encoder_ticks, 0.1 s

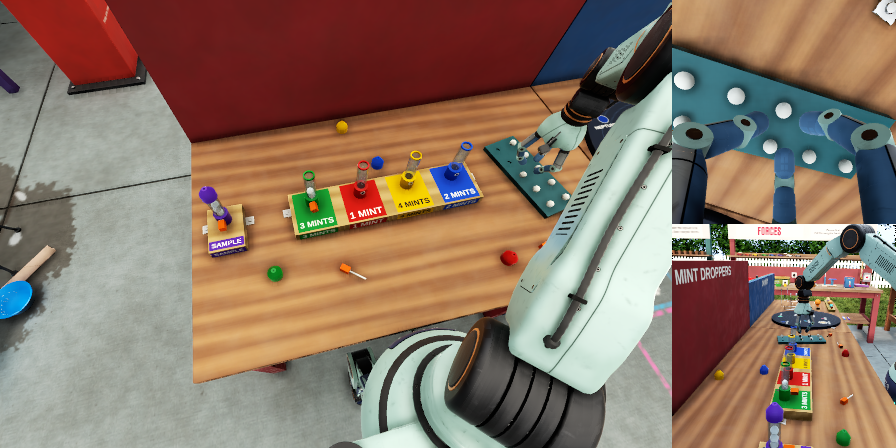R joints 46 45 79 6 51 -49, 401 -429 72, 0 1 -100, 100 -2 0, 30, tips 0 -23 146, 20 12 146, -20 12 146. Torso joints 292. Base. Head -14 62. Camera 34 195 685, 45 -11 -88, -24 -97 0
2571,2562,2949,2120,2634,1494,30,0,-23,146,20,12,146,-20,12,146,292,0,0,2048,1889,2754

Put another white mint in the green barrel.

2571,2564,2953,2119,2625,1494,30,0,-23,146,20,12,146,-20,12,146,292,0,0,2048,1890,2754
